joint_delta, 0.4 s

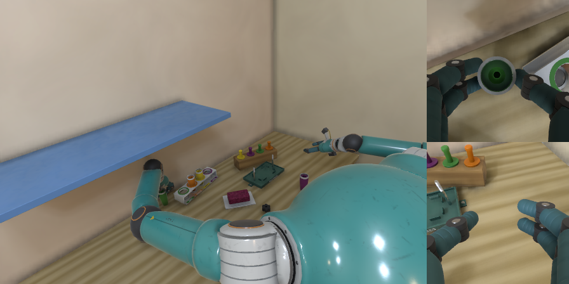R joints 12 74 -3 116 29 -40 139, 555 -429 146, 87 0 -49, 0 -100 0, 43, tips 0 -30 145, 12 29 147, -12 30 147. L joints 77 47 -45 55 -118 62 -78, 736 300 77, 48 -7 -87, -15 -99 0, 30, tips 0 23 145, 12 -24 146, -12 -23 147. Torso joints 442. Base. Camera -176 367 745, 83 -33 -45, -42 -90 -12

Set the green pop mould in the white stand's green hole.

R500500500500500500500501t500500500i500500500m500500500 L529531506543516551513485t500487496i500510497m500510497
